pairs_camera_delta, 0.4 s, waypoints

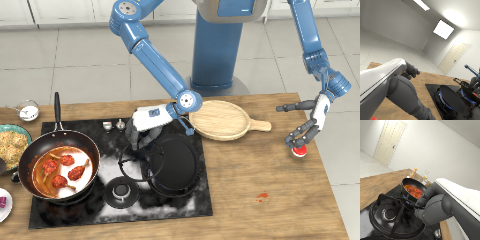R -165 95 1596, -37 67 64, -91 -13 -39, 0, tips 21 59 175, 30 73 178, 6 70 176, -18 73 172, -39 73 155. L 418 15 1647, -91 32 28, -7 -75 66, 136, tips 21 15 175, 30 -148 177, 6 -149 178, -18 -150 173, -40 -147 146. Camera 1549, 3 -60 -80

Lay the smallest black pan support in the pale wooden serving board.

R: position x=+80 y=-54 z=+45 rotation rx=+0.4 ry=-3.8 rz=-5.6 thumb thumb_x=+3 thumb_y=+24 thumb_z=-10 index index_x=-2 index_y=-18 index_z=-8 middle middle_x=+0 middle_y=-5 middle_z=-3 ring ring_x=+0 ring_y=-1 ring_z=+0 little little_x=+0 little_y=+0 little_z=+0 | L: position x=+0 y=+1 z=+0 thumb thumb_x=+0 thumb_y=+0 thumb_z=+0
